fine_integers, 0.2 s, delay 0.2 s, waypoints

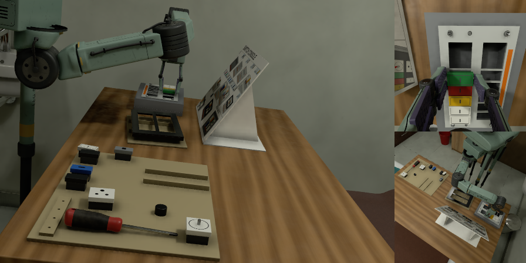R 436 513 79, 0 0 -100, -96 -29 0, 47. Base. Camera 939 -1144 454, -21 93 -29, 95 26 14
43627,51325,7879,25250,-18690,40,4737,0,0,0

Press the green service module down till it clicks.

43638,51324,8147,25307,-18711,-68,5047,-13,15,1
